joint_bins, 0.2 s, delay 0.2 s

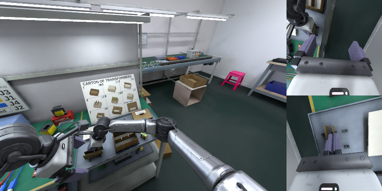R joints 71 25 -74 78 -97 64 -23, 637 -45 58, 18 51 -84, 94 -33 0, 2. L joints 90 24 -72 100 -79 85 -26, 485 -9 253, -4 -41 -91, -97 24 -6, 94. Torso joints 381. Base. Camera 225 -61 609, 61 -57 -55, -69 -73 0

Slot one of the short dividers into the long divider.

133 129 130 131 130 133 131 8 128 128 128 128 128 128 128 255 128 128 128 128
